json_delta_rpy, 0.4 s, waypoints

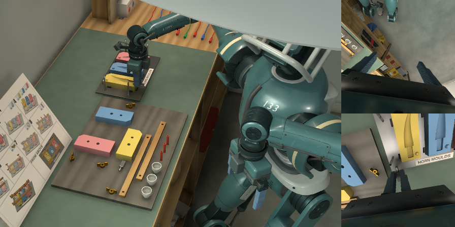R 281 -536 77, 0 1 -100, -65 -76 -1, 13. L 323 263 345, 0 0 -100, 0 100 0, 110. Base. Camera 879 947 1336, -34 -67 -66, -91 42 4

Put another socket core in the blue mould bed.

{"right": {"position": {"x": -29.9, "y": -102.5, "z": -0.4}, "rotation": {"roll": -0.5, "pitch": 0.1, "yaw": 0.5}, "grip": 0.00}, "left": {"position": {"x": 0.1, "y": 0.0, "z": -0.2}}, "base": {"forward": -0.1, "left": -0.1, "turn_left": 0.0}}
